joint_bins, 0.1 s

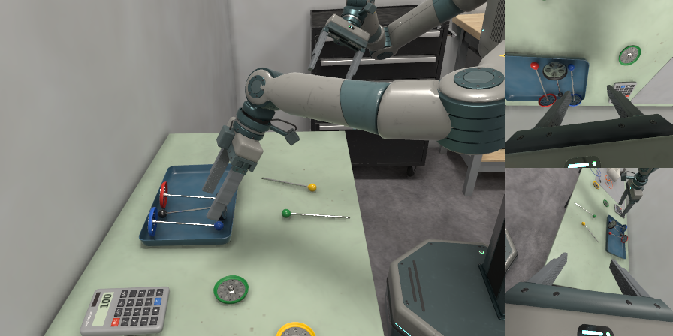R joints 44 32 -40 131 -119 81 -36, 534 -18 211, 32 67 -67, 85 12 52, 105. L joints 72 57 -77 88 -126 69 -123, 755 500 123, 48 21 -85, -37 93 1, 89. Torso joints 777. Camera 508 1147 609, 20 -83 -52, -98 -19 -7

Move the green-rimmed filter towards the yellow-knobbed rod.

128 128 128 128 128 128 128 209 123 135 128 127 127 123 131 176 128
